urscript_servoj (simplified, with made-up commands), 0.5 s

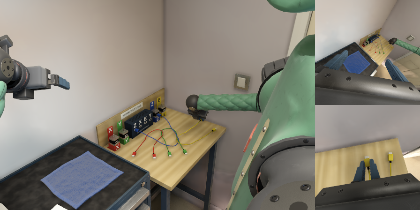R joints -27 59 15 92 24 -83 102, 433 -923 69, -13 -58 -80, -98 21 0, 15. L joints 58 29 -38 120 -101 76 7, 697 -34 609, 23 -79 -56, -93 -35 11, 110. Torso joints 901. Base. Camera 174 443 887, 33 -82 -47, -93 -37 -1
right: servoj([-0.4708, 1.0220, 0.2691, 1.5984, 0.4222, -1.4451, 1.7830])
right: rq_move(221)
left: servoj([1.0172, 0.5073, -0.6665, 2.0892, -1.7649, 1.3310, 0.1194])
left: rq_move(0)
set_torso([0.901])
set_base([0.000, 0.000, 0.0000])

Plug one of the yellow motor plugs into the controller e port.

right: servoj([-0.4985, 1.0795, 0.2624, 1.6935, 0.4976, -1.2771, 1.5699])
right: rq_move(254)
left: servoj([1.0188, 0.5065, -0.6668, 2.0883, -1.7646, 1.3318, 0.1201])
set_base([0.000, 0.000, -0.0001])
